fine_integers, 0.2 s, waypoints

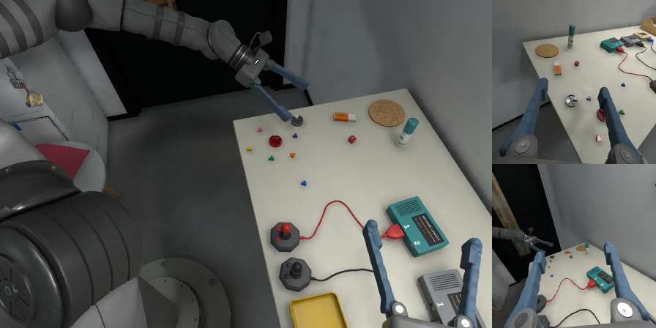R 321 -556 254, 94 34 -7, 34 -94 -1, 124. L 631 -203 81, 9 -86 -50, -99 -11 0, 108. Camera 57 -454 727, 44 33 -84, 53 -84 -5
32071,-55633,25435,-21081,-3588,-19633,12400,63135,-20329,8081,16785,-15106,9715,10812

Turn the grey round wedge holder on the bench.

32070,-55633,25434,-21079,-3591,-19633,12400,63121,-21741,3683,16800,-15093,9716,4926
